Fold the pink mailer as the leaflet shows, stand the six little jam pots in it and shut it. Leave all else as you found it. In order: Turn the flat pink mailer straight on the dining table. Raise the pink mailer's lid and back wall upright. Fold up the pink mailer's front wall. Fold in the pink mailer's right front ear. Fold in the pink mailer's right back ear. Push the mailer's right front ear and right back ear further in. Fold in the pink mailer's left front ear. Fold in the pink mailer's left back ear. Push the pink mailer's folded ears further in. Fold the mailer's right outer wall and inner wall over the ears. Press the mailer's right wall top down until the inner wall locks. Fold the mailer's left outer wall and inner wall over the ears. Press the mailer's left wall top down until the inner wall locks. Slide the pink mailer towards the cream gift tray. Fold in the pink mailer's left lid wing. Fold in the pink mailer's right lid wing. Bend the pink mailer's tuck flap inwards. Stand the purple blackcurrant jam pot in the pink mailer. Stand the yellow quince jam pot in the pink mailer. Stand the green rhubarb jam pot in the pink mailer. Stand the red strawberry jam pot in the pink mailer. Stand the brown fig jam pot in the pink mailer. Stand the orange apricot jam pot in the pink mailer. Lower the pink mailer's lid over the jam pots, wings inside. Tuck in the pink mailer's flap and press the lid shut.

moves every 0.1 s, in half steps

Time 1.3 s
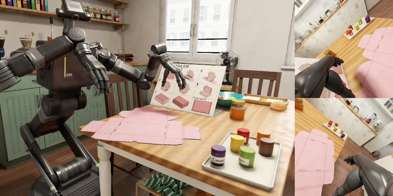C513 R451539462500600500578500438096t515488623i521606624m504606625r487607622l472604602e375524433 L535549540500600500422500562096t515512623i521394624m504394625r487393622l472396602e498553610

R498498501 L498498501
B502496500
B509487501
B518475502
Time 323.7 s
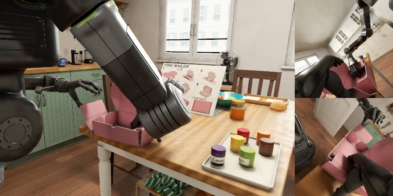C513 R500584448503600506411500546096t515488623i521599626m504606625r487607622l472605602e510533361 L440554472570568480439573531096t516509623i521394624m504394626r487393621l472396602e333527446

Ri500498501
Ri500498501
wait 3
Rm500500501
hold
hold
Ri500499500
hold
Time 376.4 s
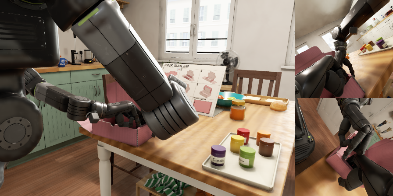C513 R503581448509598515409502541026t515526624i521567625m504567625r487568622l473570609e513532358 L493569439560576526430565470000t521456580i517453624m505456575r490460566l478461560e381531459

L498496499i501505498
L497488497
L497482497i501504498
L497476497i500498501
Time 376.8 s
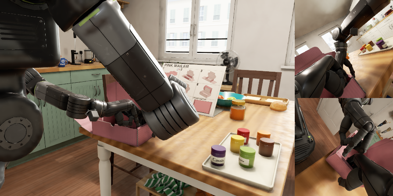C513 R503581448509598515409502541026t515526624i521567625m504567625r487568622l473570609e513532358 L493567438559577526430564470000t521457580i518457623m506456575r490460566l478461560e381530460

L499478498i499495502
L499484498
hold
hold
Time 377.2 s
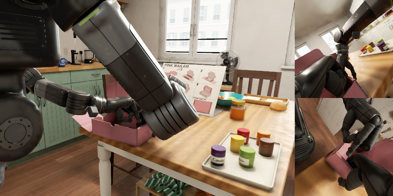C513 R503581448509598515409502541026t515526624i521567625m504567625r487568622l473570609e513532358 L492564438559577526430564470000t521456580i517452625m506456575r490460566l478461560e381530460

hold
R494498505495502503500t500494500i500506500m500506500r500506500l500506501 L489492501
R491496508490504505500t500488500i500512500m500512500r500512500l500509500 L479486500
R490494514487506509500t500484500i500516500m500516500r500513500l500514500 L472482502e479488515
R488496511488506507500t500483500i500517500m500517500r500515500l500516499 L473484500
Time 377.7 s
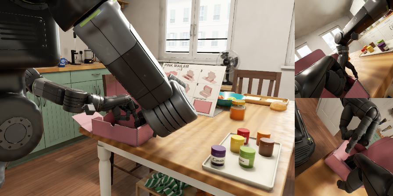C513 R502581449506599510410501543049t515515624i521579625m504579625r487579622l473580609e512531361 L489562438559577526430564470000t521456580i517452625m506456575r490460566l478461560e378529462

R488498513493504504500t500482500i500517500m500517500r500517500l500515498 L481488501
R485502510t501483500i500517500m500517500r500518500l500513496
R485504508t501484499i500513500m500516500r500515500l500512494
R485506508500500500500i500507499
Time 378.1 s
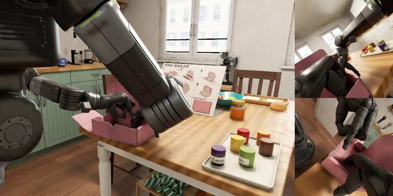C513 R499581451504600506411501545094t515493624i521602625m504601626r487601622l473599605e511531365 L487561438559577526430564470000t521456580i517452625m506456575r490460566l478461560e377528463

R488508507t500495499i500504499r500506500l499506497
R493510504
R495512503
R496512501
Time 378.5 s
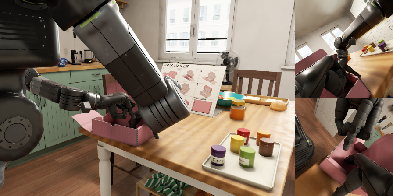C513 R498584452504600506411501545096t515488623i521605624m504606626r487607622l472604602e510531366 L487561438559577526430564470000t521456580i517452625m506456575r490460566l478461560e377528463

hold
hold
hold
Rm501501500
hold
hold
hold
Rm500502500
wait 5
Rm501502499
hold
hold
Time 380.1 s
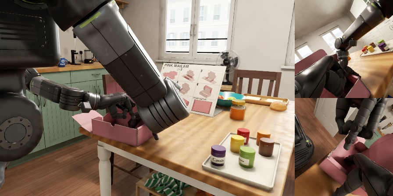C513 R497584452504600506411501545096t515488623i521606624m504608624r487607622l472605602e509531366 L487561438559577526430564470000t521456580i517452625m506456575r490460566l478461560e377528463

hold
hold
Rm500500501
hold
Rm500499501
hold
hold
hold
hold
hold
Rm500499500
hold
hold
hold
hold
Rm500498501
hold
hold
hold
hold
hold
hold
hold
hold
hold
Rm500498500
hold
hold
Rm500497501
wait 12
Rm501497500
hold
hold
hold
Rm500497501
hold
hold
hold
hold
Rm500498501
hold
hold
L478490504
L453480511
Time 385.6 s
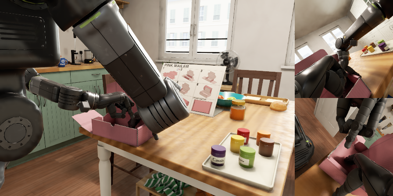C513 R497584452504600507410500545096t515488623i521606624m504606625r487607622l472605602e509531366 L485560439559577526430564470000t521456580i517452625m506456575r490460566l478461560e376528463

L425472520500502500500
L411468528
L401474540501508498500
L400482548499514498500
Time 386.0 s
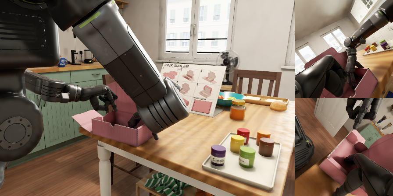C513 R497584452504600507410500545096t515488623i521606624m504606626r487607622l472605602e509531366 L468555445560576524429565472000t521456580i517452625m506456575r490460566l478461560e359520468

L402494559501518498500
L405498562501520496500
L406502564501522496500
L406502564499524496500
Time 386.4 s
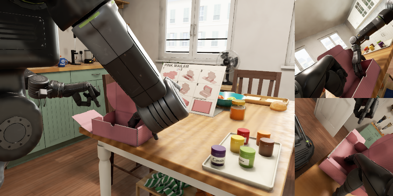C513 R497584452504600507411500545096t515488623i521606624m504606626r487607622l472605602e509531366 L449554457565575516428567482000t521456580i517452625m506456575r490460566l478461560e336504469

L409504563499522498500e426414491
L409504561501522498500e445418494
Rm500499500 L413502562501522496500
L411502561499522496500
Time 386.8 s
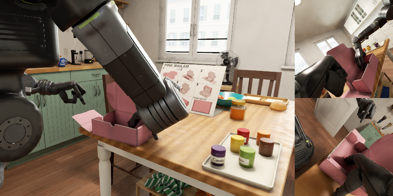C513 R497584452504600507411500545096t515488623i521606624m504606625r487607622l472605602e509532366 L432555469568573507427568493000t521456580i517452625m506456575r490460566l478461560e324488467

L412504560499522498500
Rm499500500 L415502556499522498500
L428502546499520498500
L446500534498516499500
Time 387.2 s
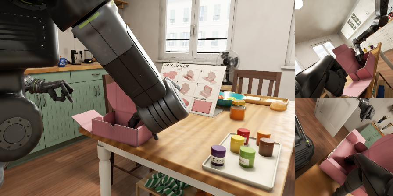C513 R497584452504600506410501545096t515488623i521606624m504606625r487607622l472605602e509532366 L416556479570572498428570502000t521456580i517452625m506456575r490460566l478461560e319481465

L469500520500510500500
hold
hold
Rm500500501 L502498499
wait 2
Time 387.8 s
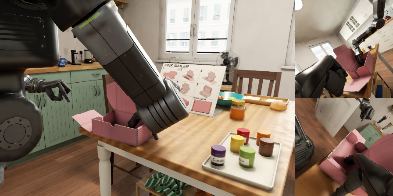C513 R497584452504600507410500545096t515488623i521606624m504606626r487607622l472605602e509532366 L413556481569572496428570505000t521456580i517452625m506456575r490460566l478461560e319480465

hold
Rm500501500 L502498499
L503498497
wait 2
Rm500501499
hold
Lt500500501i500498501
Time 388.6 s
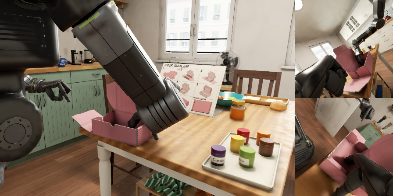C513 R497584452504600506411501545096t515488623i521606624m504606625r487607622l472605602e509532366 L413556481569572496428570505000t521456580i517452625m506456575r490460566l478461560e319480465

Lt499500512i499487503m499500507r500501503
Lt497514535i500468504m498491528r500503518l501503510
Rm500501501 Lt495541542i501456502m498464546r498481546l499494534
Lt495553527i503459498m498441539r497448551l495464547
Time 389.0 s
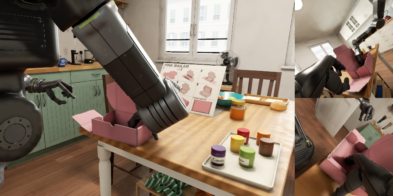C513 R497584452504600506411501545096t515488623i521606624m504606625r487607622l472605602e509532366 L413556481569572496428570505041t517482623i517416629m504435617r489453604l477461586e319480465

Lt498538508i504474497m500449519r498434531l493435529
Lt499518498i503484496m500476502l496447507
Lt500507498m500491499l499474494
Lr500494499l500491496
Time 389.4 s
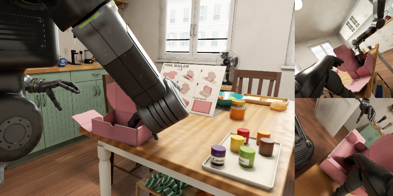C513 R497584452504600507411501545096t515488623i521606624m504606626r487607622l472605602e509532366 L413556481569572496428570505096t515511623i521394624m504395625r488395622l472400605e319480465

hold
Lt500501500l500496498
hold
hold
L513512506498514493500
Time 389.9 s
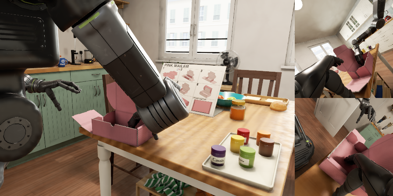C513 R497584452504600507411501545096t515488623i521606624m504606626r487607622l472605602e509532366 L413556481569572496428570505096t515512623i521394624m504394625r488393622l472395602e319480465

L526526512496528484500
R502504501 L535540516497534480500
Rm501501499 L533546514497530482500e586564542
L527552506497520489500e575558528
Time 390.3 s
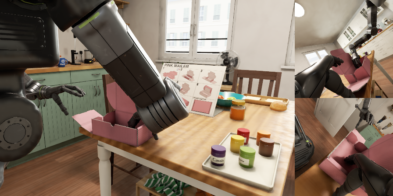C513 R497584453504600507410500545096t515488623i521606624m505607625r487607622l472605602e509532366 L419563483575563481439577516096t515512623i521394624m504394625r488393622l472395602e331491472

L525550501499510496500
Rm499501500 L526538491
R499502498 L531520486
Rm499500501 L535500481
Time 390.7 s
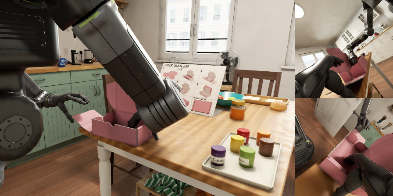C513 R497584453504600507410500545096t515488623i521606624m505607624r487607622l472605602e509531366 L424570482575562477441579518096t515512623i521394624m504394625r488393622l472395602e340498474

L533488480
L530470482502500501500
Rm499501501 L528456483504502501500
L530446482506504502500
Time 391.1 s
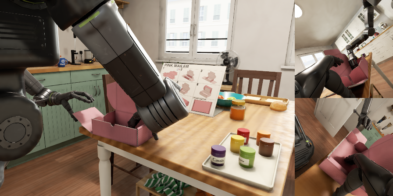C513 R497584453504600507410500545096t515488623i521606624m504606625r487607622l472605602e509531366 L430566479575562477441578519096t515512623i521394624m504394625r488393622l472395602e339496475

Rm499501501 L536446477510506503500
L540446476513508506500
L542446477517510507500
Rm499501500 L544448478519512508500
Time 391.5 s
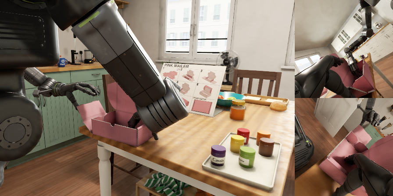C513 R497584452503600507410500544096t515488623i521606624m504606626r487607622l472605602e509531366 L437556475572567479439574528096t515513623i521394624m504394625r488393622l472395602e337490476

L547452476519512508500
L547460474517510507500
L543468473513508506500
L528480481507504504500
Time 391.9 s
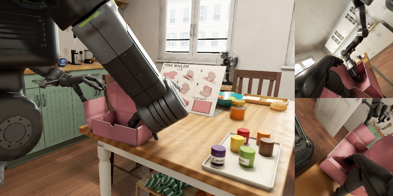C513 R497584452503600507410500544096t515488623i521606624m504606625r487607622l472605602e509531366 L445549470567572482438568540096t515514623i521394624m504394625r488393622l472395602e339486478

L513490491504502501500t499498501
hold
hold
L520496487505504504500t499498501e518492511
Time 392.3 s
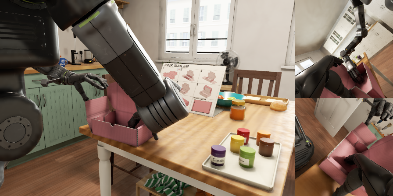C513 R497584452503600507410500544096t515488623i521606624m504606625r487607622l472605602e509531366 L446548469566573482438566542096t515513623i521394624m504394625r488393622l472395602e339485478

L540492476513508506500
L555490468517510507500t500497501
Rm499502500 L557494471517510507500
L557502471515510506500
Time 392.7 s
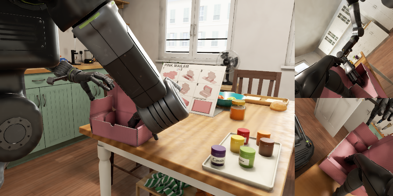C513 R497584452503600507410500544096t515488623i521606624m504606625r487607622l472605602e509532366 L455547465562577486438560551096t516512623i521394624m504394625r488393622l472395602e347483482

L554512472511508505500
L552522473t499499500
L545530474
L538540478t498499500
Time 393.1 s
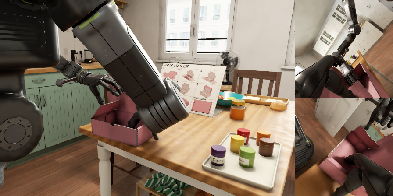C513 R497584452503600507410500544096t515488623i521606624m504607625r487607622l472605602e509532366 L464551460560579487438555556096t516512623i521394624m504394625r488393622l472395602e357486485

L530548482
L520552489
Rm499501500 L510544495
L498510499
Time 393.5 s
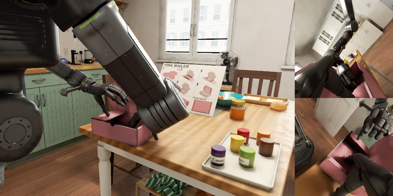C513 R497584452503600507410500544096t515488623i521606624m504607625r487607622l472605602e509532366 L469560457560579487438555556096t514512623i521394624m504394625r488393622l472395602e362494484

L490472505
L477444514t501499500
L462436524t501500500
L444436536500500500500t501500500
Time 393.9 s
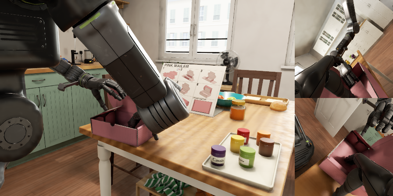C513 R497584452503600507410500544096t515488623i521606624m504607625r487607622l472605602e509532366 L465553460560579488439555556096t514511623i521394624m504394625r488393622l472395602e357488484

L430442548
L417462555t501500500
L417482557
Rm499500500 L428496548t500501500e456476485
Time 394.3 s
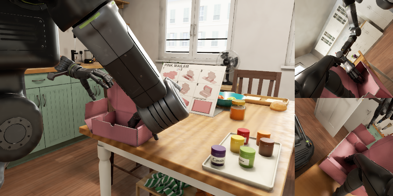C513 R497584452503600507410500544096t515488623i521606624m504607625r487607622l472605602e509532366 L450545470560579488438555556096t515511623i521394624m504394625r488393622l472395602e344479482

L448500537t500501500e474482490
L472500519e485492494
L490500507
hold
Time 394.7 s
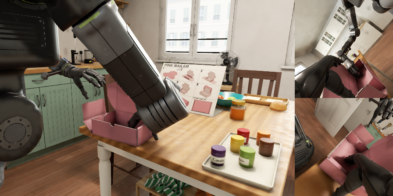C513 R497584452504600507410500544096t515488623i521606624m504606625r487607622l472605602e509531366 L442545475560579487439556556096t515512623i521394624m504394625r488393622l472395602e340477480

hold
Rm500500501
L493504510500502500500t500490501i500505501m500506500r500505500l500504502
L479514529501508502500t500484501i500511501m500511500r500511500l500508504
L461528553501512502500t500485501i500512501m500512500r500511500l500508504
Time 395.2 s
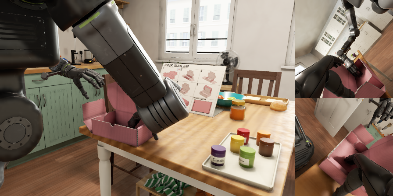C513 R497584452503600507410500544096t515488623i521606624m504606625r487607622l472605602e509531366 L441546477559579487439555557087t515503624i521401625m504400625r488399622l472400604e340477480

L448540570501516504500t500488500i500512500m500512500r500511500
L440550570501514504500t500487500i500512500m500512500r500511500l500506503
L440554555t500494500i500511500m500512500r500511500l500509503
L457558531t500495500i500505500m500506500r500511500l500510502
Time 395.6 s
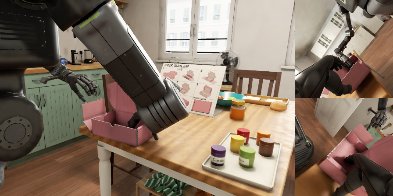C513 R497584453503600507410500544096t515488623i521606624m504606625r487607622l472605602e509531366 L430555490557580482444554563057t515488624i521416625m504416625r488414622l472409608e344481482

L488558507t500497500i500505500m500505500r500505500
L520546487i500502500m500501500r500503500l500506500
L540522476t501485498i500508499m500504499
Rm499501500 L548502470t500499500i500502500m500501500e522500509
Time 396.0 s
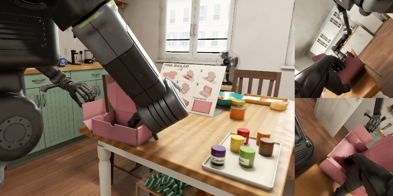C513 R497584453503600507410500544096t515488623i521606624m504606625r487607622l472605602e509531366 L431564490556581482443554563046t515482624i521422625m504420625r488420622l472418609e348486482

L550492465501500502500m500501500r500501500
L552488465503500503500
L552484465505500506500t500503500i500499500m500501500
L554484466506498508500
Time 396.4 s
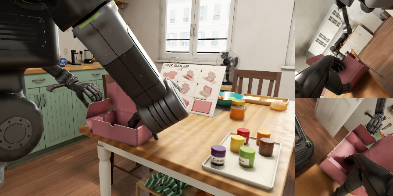C513 R497584453503600507410500544096t515488623i521606624m504606625r487607622l472605602e509532366 L441563483555582483442552563047t515484624i521422625m504422625r488421622l472419609e352484484

Rm499501501 L554490466507498510500
L551502467510496515500i500499500
L551512469513496520500
L545524474515494525500
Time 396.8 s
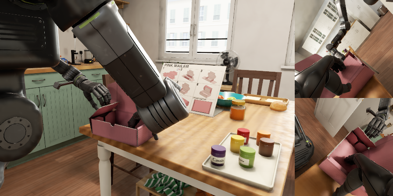C513 R497584452503600507410500544096t515488623i521606624m504606626r487607622l472605602e509532366 L450563477546588489436541565048t515485624i521422625m504422625r488421622l472419609e358481486

Rm499501500 L541532481518494530500i500499500
L532540489520492533500
L522542496520492533500
L515542500520494531500
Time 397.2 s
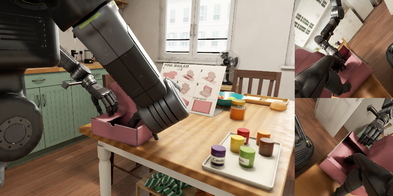C513 R497584452503600507410500544096t515488623i521606624m504607625r487607622l472605602e509532366 L456571475528596502427519566048t515485624i521421625m504422625r488421622l472419609e372476488

L508540502519494527500
L505530504515496519500
Rm499500500 L499518502507498510500
Li500502500
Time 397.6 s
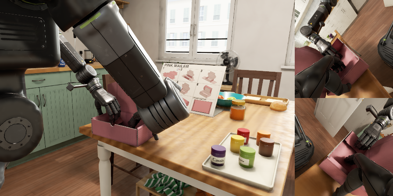C513 R497584452503600507410500544096t515488623i521606624m504607625r487607622l472605602e509532366 L457577476514598512424503565049t515485624i521420625m504422625r488421622l472419609e384471488

hold
hold
L496504501501498502500t500497500i501500500m500502500r500503500l500502500
L493508502t500495500i501500500m500505500r500505500l500504500
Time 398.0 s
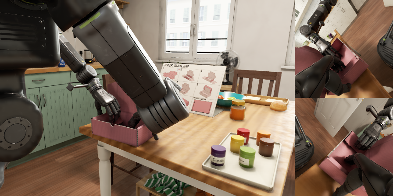C513 R497584452503600507410500544096t515488623i521606624m504607625r487607622l472605602e509532366 L457577476514598512423503564048t515484624i521420625m504422625r488422622l472420609e384471488

L489510501501496502500i500501500r500505500l500504500
L490510499501496502500t500496500i499500500m500499500r500506500l500504500
Rm499499500 L490510499503496503500t500496500r500506500l500505500
L490510499503498505500r500506500l500505500
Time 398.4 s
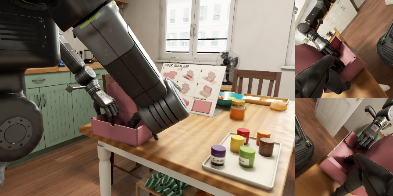C513 R497584452503600507410500544096t515488623i521606624m504607625r487607622l472605602e509532366 L455579477512598513422501562043t515479624i520420625m504423625r488429622l472425609e384471488

Rm499499501 L489510501503498505500t500497500r500501500l500505500
L489508501t500497500i501500500l500505500
L492506500501498502500t500497500l500505500
Lt500496500l501505500
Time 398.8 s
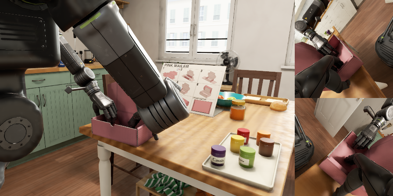C513 R497584452503600507410500544096t515488623i521606624m504607625r487607622l472605602e509532366 L453581477509598515421498561039t515475624i521419625m504422625r487429622l472432609e384471488

L498500499l501506500
Lt500497500l500506500
Rm500499501 L498498501t500497500l500505500
L495498503t499497500l500500499
